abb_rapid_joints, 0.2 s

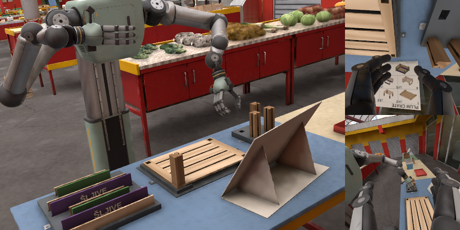R joints 22 47 12 129 -68 38 168, 408 -125 559, 4 100 -8, 100 -4 -8, 126, tips 0 -75 145, 23 74 147, 0 74 147, -23 74 147. L joints 38 71 -61 121 -50 -38 24, 497 311 161, 48 -6 -87, 9 100 -2, 51, tips 0 36 145, 23 -34 146, 0 -34 146, -23 -34 147. Torso joints 909. Base. Camera 1643 -779 722, -78 53 -34, 59 80 -10
T_ROB_R: MoveAbsJ [21.7,46.9,12.5,129.3,-67.6,37.8,168.1], vmax, fine, tool0;
T_ROB_R: g_MoveTo 126.1;
T_ROB_R: Set_thumb [0.0,-75.3,145.1];
T_ROB_R: Set_index [23.0,73.6,146.7];
T_ROB_R: Set_middle [0.0,73.6,146.7];
T_ROB_R: Set_ring [-23.0,73.6,146.7];
T_ROB_L: MoveAbsJ [38.3,71.3,-60.6,121.4,-50.2,-37.6,23.6], vmax, fine, tool0;
T_ROB_L: g_MoveTo 51.4;
T_ROB_L: Set_thumb [0.0,35.6,144.6];
T_ROB_L: Set_index [23.0,-33.8,146.2];
T_ROB_L: Set_middle [0.0,-33.5,146.3];
T_ROB_L: Set_ring [-23.0,-33.7,146.6];
Set_torso [909.4];
Set_base [0.0,0.0,0.0];

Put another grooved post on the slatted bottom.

T_ROB_R: MoveAbsJ [21.8,46.9,12.4,129.3,-67.6,37.8,168.0], vmax, fine, tool0;
T_ROB_L: MoveAbsJ [34.1,80.0,-60.4,121.5,-40.9,-31.5,17.6], vmax, fine, tool0;
T_ROB_L: g_MoveTo 52.1;
T_ROB_L: Set_thumb [0.0,36.0,144.6];
T_ROB_L: Set_index [23.0,-34.0,146.2];
T_ROB_L: Set_middle [0.0,-34.5,146.4];
T_ROB_L: Set_ring [-23.0,-33.5,146.7];
Set_base [0.0,0.1,0.0];
